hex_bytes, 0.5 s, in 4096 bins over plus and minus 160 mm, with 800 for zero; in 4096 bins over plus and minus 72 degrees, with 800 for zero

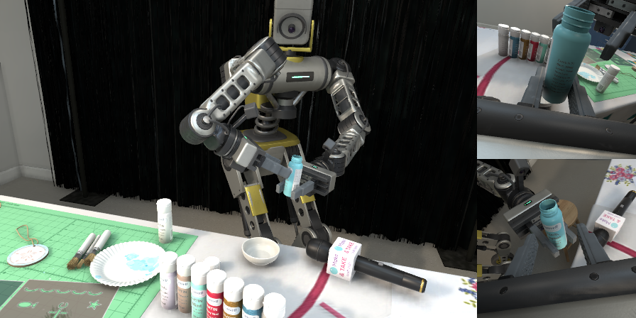R 100 286 750, 85 48 22, 26 -1 -97, 56. L 125 344 754, -68 7 -73, -74 -7 67, 31. Camera 481, 1 34 94, 100 -3 0

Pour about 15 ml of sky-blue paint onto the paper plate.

8507EBA957FF82980787F800803802800800800C40
